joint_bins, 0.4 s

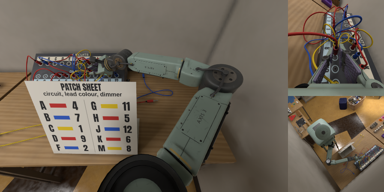R joints 48 104 -88 112 -74 24 -42, 768 265 956, 38 80 -47, 83 -6 56, 15. Torso joints 582. Base. Head -2 47. Camera 236 -3 1311, 68 -2 -73, -3 -100 0

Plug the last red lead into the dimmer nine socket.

127 125 127 126 129 129 125 0 128 128 128 128 128 128
